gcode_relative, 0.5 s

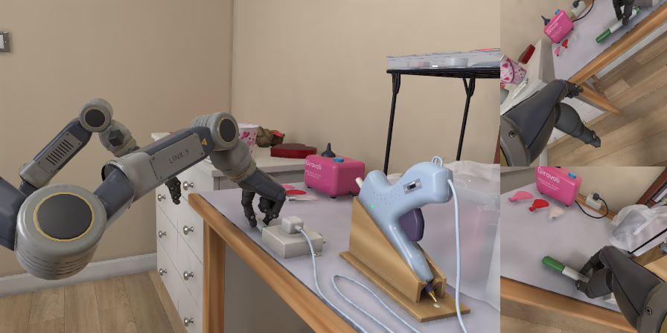R 700 -105 18, 4 22 -97, 99 -11 2, 4, tips 15 33 124, 16 60 126, 6 45 63, -10 43 56, -22 42 51. L 519 110 15, 0 0 -100, -100 0 0, 96, tips 15 12 123, 21 -106 124, 4 -106 125, -13 -107 122, -28 -104 102. Camera 346 -777 298, 43 88 -21, 90 -43 3

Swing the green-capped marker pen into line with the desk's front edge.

T1 G91 G1 X-16.2 Y-9.2 Z0.2 A-2.6 B-0.1 C7.9 S0.0
T2 G91 G1 X-0.1 Y-0.3 Z0.1
